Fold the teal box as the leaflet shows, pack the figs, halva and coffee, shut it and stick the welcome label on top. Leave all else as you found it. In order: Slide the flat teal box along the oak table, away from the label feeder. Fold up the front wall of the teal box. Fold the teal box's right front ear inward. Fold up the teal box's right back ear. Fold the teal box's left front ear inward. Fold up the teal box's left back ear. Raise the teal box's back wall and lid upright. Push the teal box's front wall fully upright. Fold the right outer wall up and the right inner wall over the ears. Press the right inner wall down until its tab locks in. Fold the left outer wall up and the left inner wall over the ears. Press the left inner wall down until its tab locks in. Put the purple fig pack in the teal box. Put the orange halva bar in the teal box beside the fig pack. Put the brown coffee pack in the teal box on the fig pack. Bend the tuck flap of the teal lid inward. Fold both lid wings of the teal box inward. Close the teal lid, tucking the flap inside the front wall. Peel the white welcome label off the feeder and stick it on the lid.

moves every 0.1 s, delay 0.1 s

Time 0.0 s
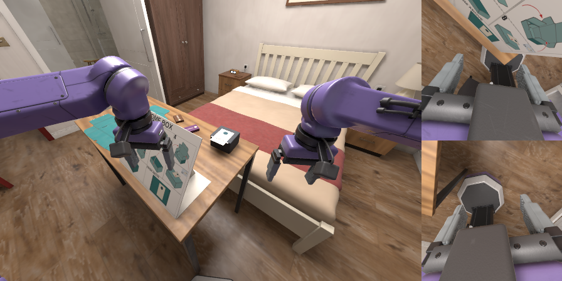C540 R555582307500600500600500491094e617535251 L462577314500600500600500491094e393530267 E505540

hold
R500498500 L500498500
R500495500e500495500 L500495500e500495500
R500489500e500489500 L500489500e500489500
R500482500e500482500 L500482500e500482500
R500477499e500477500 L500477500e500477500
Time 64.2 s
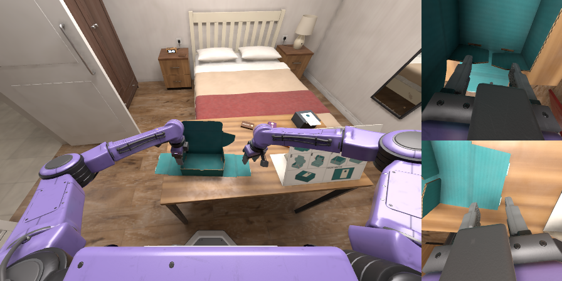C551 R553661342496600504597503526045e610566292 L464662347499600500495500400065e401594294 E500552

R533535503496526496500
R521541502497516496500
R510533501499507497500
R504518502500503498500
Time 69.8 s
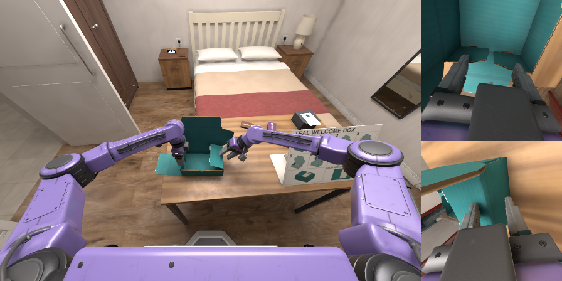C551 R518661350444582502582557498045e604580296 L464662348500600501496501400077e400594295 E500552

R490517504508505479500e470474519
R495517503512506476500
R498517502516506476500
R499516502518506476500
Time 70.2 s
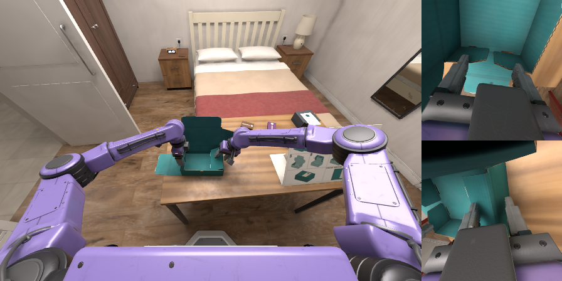C551 R514666350465593514594535498045e594573302 L464662348500600501495501400077e400594295 E500552

R500515503520505476500e448476513
R501514503521504476500e449487510
R510512505523502475500e453494507
R518509506523501475500e458499505
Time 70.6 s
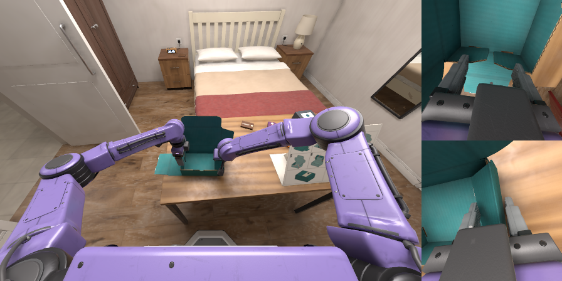C551 R515670350494592538600508498045e577563307 L465661348500600501495501400077e400594295 E500552

R516505506517500481500
hold
hold
hold
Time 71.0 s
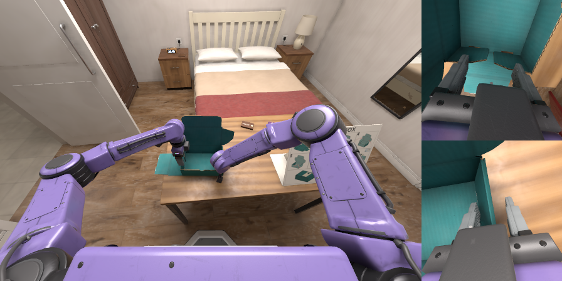C551 R519671351511583555599488498046e566562309 L465661348501600501495501400077e401594295 E500552

hold
hold
R503502504
hold
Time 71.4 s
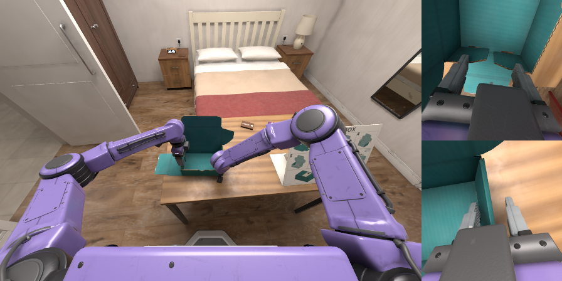C551 R519672351511583555599488498046e566562309 L465661348501600501495501400077e400594295 E500552

hold
hold
hold
hold
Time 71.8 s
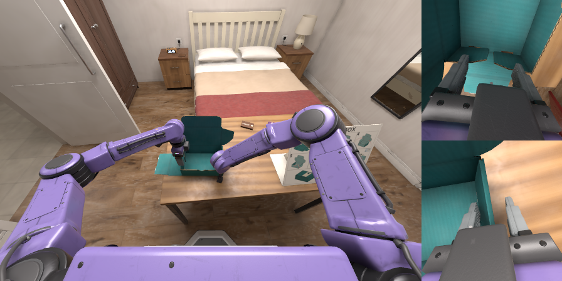C551 R519672351511583555599488498046e566562309 L465661348501600501495501400077e400594295 E500552

hold
hold
R501502506500500500495
R500503508500499500500
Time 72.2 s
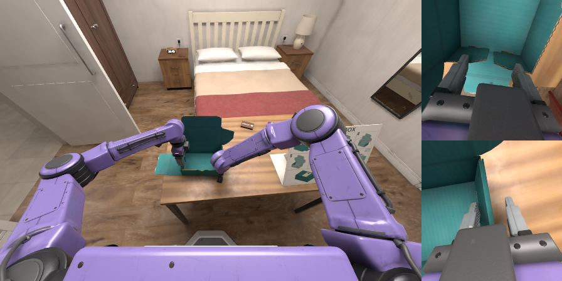C551 R519672351511583555599488498045e566562309 L465661348501600501495501400077e400594295 E500552

R501503508500499499495
hold
R503503504499500499495
hold
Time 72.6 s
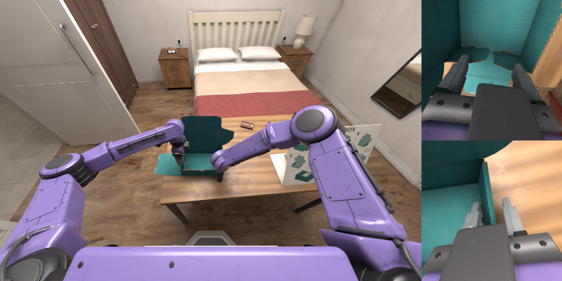C551 R518672352510583555599488500034e565563309 L465661348501600501495501400077e401594295 E500552

R503502503499501500495
hold
R503502503500501499495
hold
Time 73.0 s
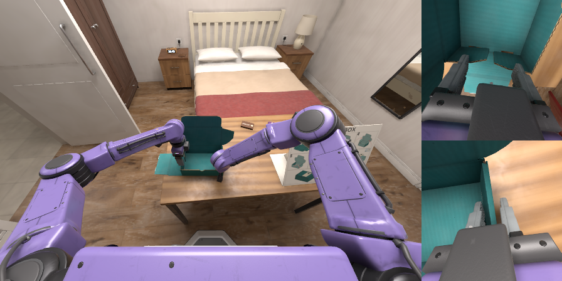C551 R518672352509583555599489500026e566563309 L465661348501600501495501400077e401594295 E500552

R504502503499501499495
hold
R504501503499501499495
hold
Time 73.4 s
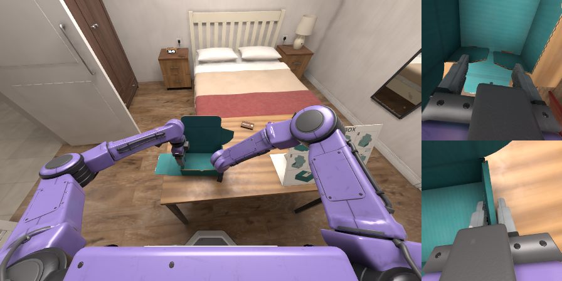C551 R518672352510583555599489500020e566563309 L465661348501600501495501400077e401594295 E500552

R504502503500501499495
hold
R504502503500501499495
hold
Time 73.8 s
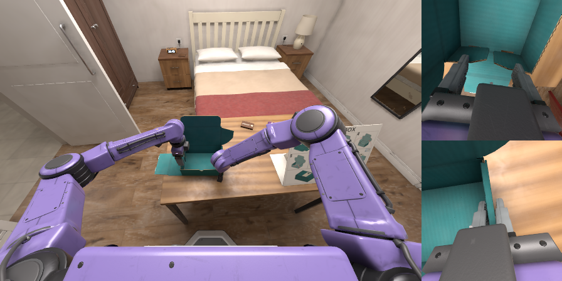C551 R518672352509583555599489500016e566563309 L464661348500600501495501400077e400594295 E500552

R503502503499501498495
R503502503499501498504
hold
hold
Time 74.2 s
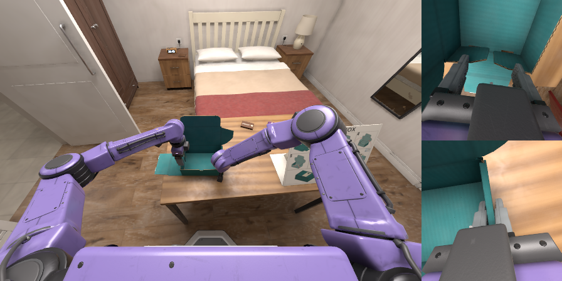C551 R518672352509583555599490500015e566563309 L464661348500600501495501400077e400594295 E500552

hold
hold
R503502504499500498492
R503502505
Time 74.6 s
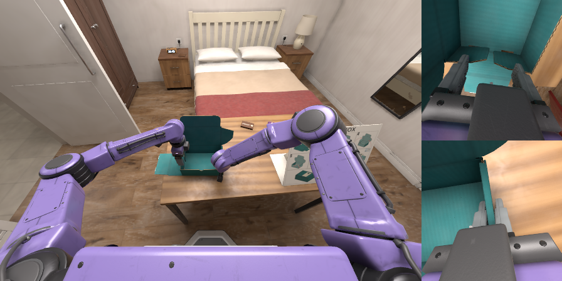C551 R518672352508583555600490500014e566563309 L464661348500600501495501400076e400594295 E500552

R503503505
hold
hold
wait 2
R503507505499500496508
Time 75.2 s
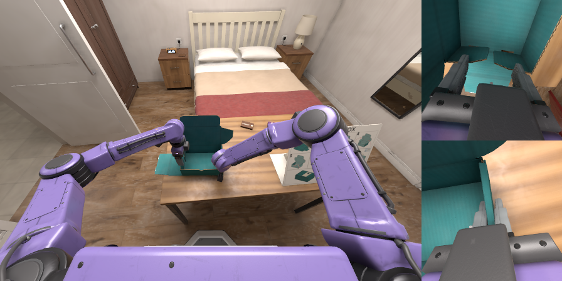C551 R518672353507583555600491500014e567563309 L464661348500600501495501400077e400594295 E500552

R503510505
R503513505
R502515504499501497508
R502518504
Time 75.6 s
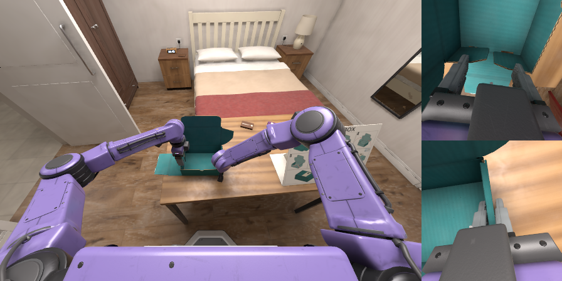C551 R518673353508583555599490501016e566564309 L464661348500600501496501400077e400594295 E500552

R502521503499501498508
R502520503
hold
hold
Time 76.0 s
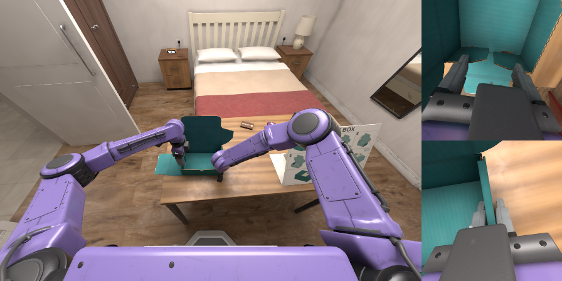C551 R518675354509584554599489500018e565565310 L464661348501600501496501400077e401594296 E500552

hold
R501515504501500498510 L491498499501498498468
R501515504501500498507 L483482498503494495500
L478476499504483493500e469489479
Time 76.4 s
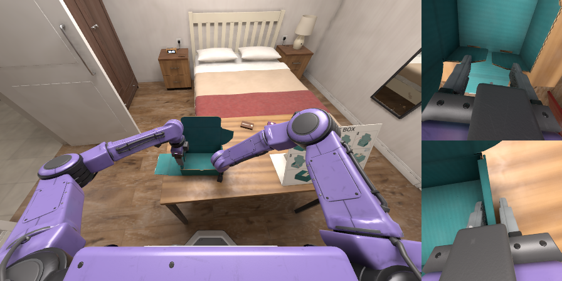C551 R518676353509584553599489501027e565565309 L463661347501600501497501400053e400594295 E500552

R499502503500500500503 L504508503498502501500
hold
hold
hold
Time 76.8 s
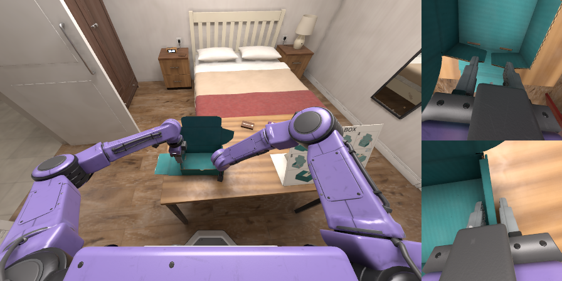C552 R518675352509585551599489502028e566564308 L463661346502600500498500400045e398593292 E500552

hold
R500503501504501500500 L494489499502498498500
R501504503505501500500 L490479499504494496500
R502507503 L485477498503484494500
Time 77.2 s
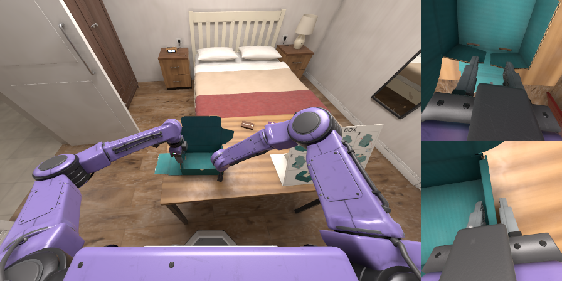C552 R518675353510584553599488501028e565564308 L462659346503600501498501400045e399593293 E500552

R502509502 L482484496501474493500e476493481
R502511502 L479492496499467493500e478497480
R502512502 L477497497499465493500
R502512502 L474500499498465495500
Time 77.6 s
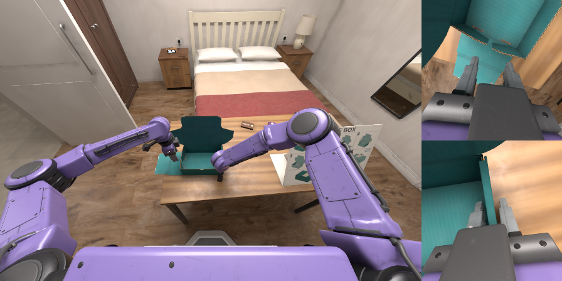C551 R519675354510583555599488501028e565565309 L456653345510599505529502404045e390590287 E500552

L469504501497464497500
L464508503496464499500
L460512505496464501500e488498485
L458514506495465502500e491500488
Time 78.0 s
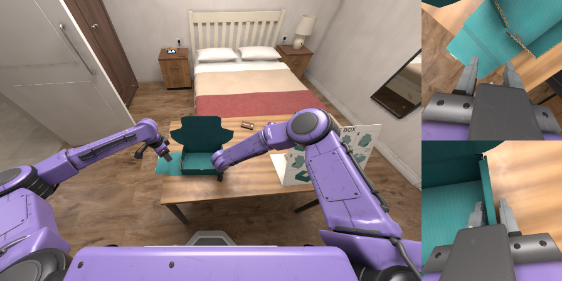C551 R518675354510584554599488501028e565565309 L445655345511599507567498426045e384587281 E500552

L457515506495465502500e493501490
L456516506495464502500e493500490
L456517506495464503500
L456520505495464503500
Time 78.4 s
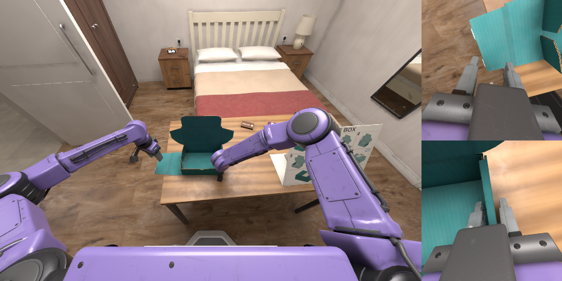C551 R518675354510584554599488501028e565565309 L429659346506600505592497461045e381587277 E500552

L459524505495467504500
L469534504496475504500
L481540504498485504500
L492532503499494503500e506513504
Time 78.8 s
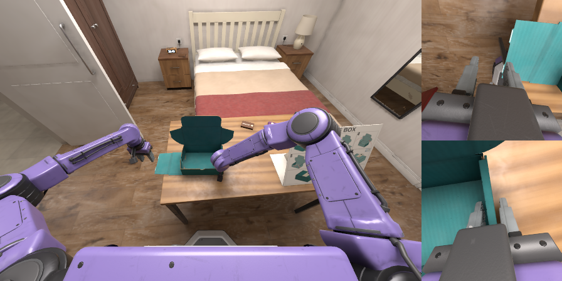C551 R518675354510584554599488501028e565565309 L416668347500600501600500497045e380587276 E500552

L498517502500498502500
hold
hold
hold
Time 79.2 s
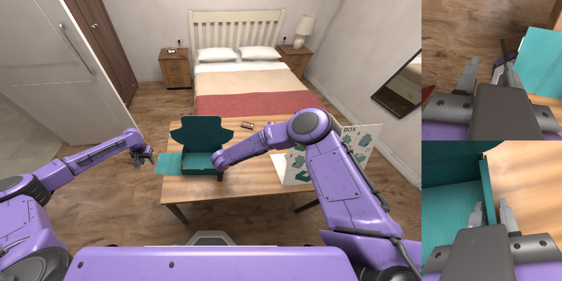C551 R518675354510584554599488501028e565565309 L415674348498600501600502501045e382591277 E500552

hold
hold
L501502503
L501503504
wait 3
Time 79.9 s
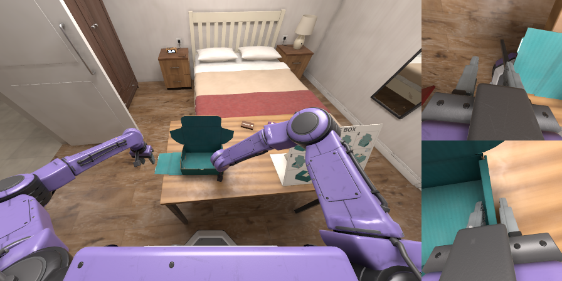C551 R518675354510584554599488501028e565565309 L415675348498600501600502501045e382591277 E500552

L500505502499500502500
L500509501499500504500
L501511501
L503510501
